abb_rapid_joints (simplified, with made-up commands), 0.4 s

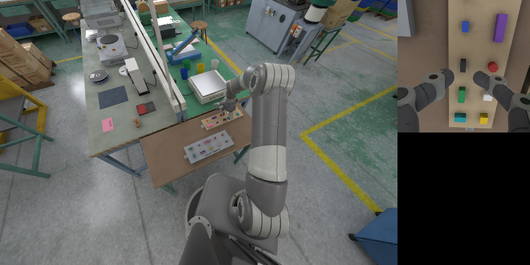R joints -15 54 5 84 -19 49 -36, 654 200 69, 0 0 -100, 70 72 0, 26, tips 0 -26 176, 30 124 157, 0 24 178, -30 124 157. Torso joints 832. Base. Head 20 60. Camera 3 180 884, 47 17 -87, 34 -94 0
MoveAbsJ [-15.0,54.0,5.2,84.5,-19.2,48.7,-35.5], v10, fine, tool0;
g_MoveTo 26.0;
Set_thumb [0.0,-25.7,176.1];
Set_index [30.3,124.4,156.9];
Set_middle [0.0,23.5,178.3];
Set_ring [-30.3,124.5,156.8];
Set_torso [831.7];
Set_base [0.0,0.0,0.0];
Set_head [20.1,60.0];

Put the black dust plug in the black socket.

MoveAbsJ [-15.1,56.5,5.1,83.8,-18.9,46.7,-34.7], v60, fine, tool0;
g_MoveTo 13.1;
Set_thumb [0.0,-18.5,176.1];
Set_index [30.3,124.6,156.7];
Set_middle [0.0,16.6,178.3];
Set_ring [-30.3,124.3,157.0];
